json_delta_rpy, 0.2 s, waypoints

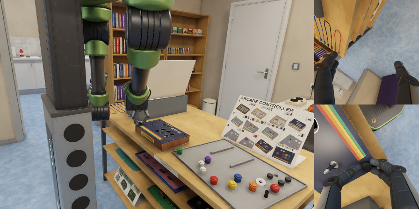R 366 298 874, -1 0 -100, -89 46 1, 18, tips 0 -20 143, 12 16 146, -12 15 145. L 165 595 941, 16 53 -83, -85 -36 -39, 126, tips 0 75 145, 12 -74 147, -12 -74 147. Base. Camera -241 -736 1366, 55 78 -29, 82 -57 4

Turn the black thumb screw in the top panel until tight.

{"right": {"position": {"x": 0.3, "y": 0.2, "z": 0.8}, "rotation": {"roll": 0.0, "pitch": -0.5, "yaw": 38.4}, "thumb": {"thumb_x": 0.0, "thumb_y": 1.1, "thumb_z": -0.2}, "index": {"index_x": 0.0, "index_y": -0.6, "index_z": -0.2}, "middle": {"middle_x": 0.0, "middle_y": -0.7, "middle_z": -0.2}}, "left": {"position": {"x": 0.0, "y": 0.0, "z": 0.1}}, "base": {"forward": 0.0, "left": -0.1, "turn_left": 0.0}}
